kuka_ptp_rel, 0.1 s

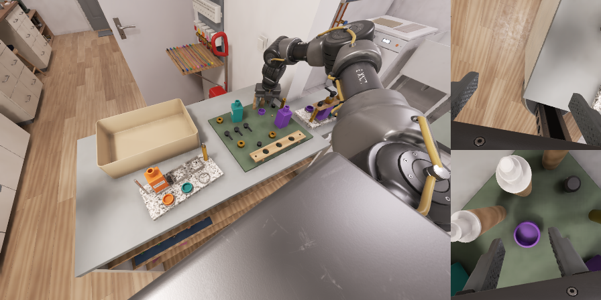R joints 100 54 -126 65 -59 7 -39, 584 -601 69, 17 -12 -98, -59 -81 0, 54. L joints 132 39 -131 100 -72 28 144, 523 357 268, 0 0 -100, 0 -100 0, 110. Torso joints 797. Base. Head -34 53. Camera 112 -42 604, 50 -34 -80, -56 -83 0

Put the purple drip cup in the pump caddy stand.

R: PTP_REL {A1 -1.03, A2 -0.18, A3 0.14, A4 -0.39, A5 0.79, A6 -0.11, A7 0.06}
